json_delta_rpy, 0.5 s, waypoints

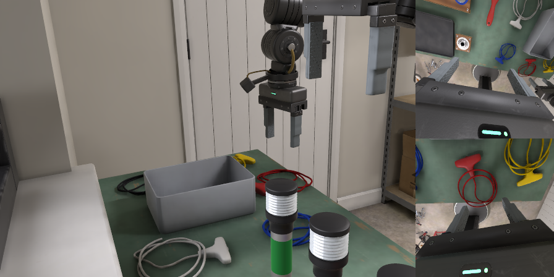R 487 -194 103, 0 -1 -100, 21 -98 1, 75. L 610 168 312, 0 0 -100, 0 -100 0, 110. Camera 932 582 409, -30 -90 -32, -94 34 -6

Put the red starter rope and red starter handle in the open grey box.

{"right": {"position": {"x": -7.9, "y": 23.0, "z": -27.9}, "rotation": {"roll": 0.0, "pitch": 0.0, "yaw": 1.5}}, "left": {"position": {"x": 0.3, "y": -0.1, "z": 0.0}}}
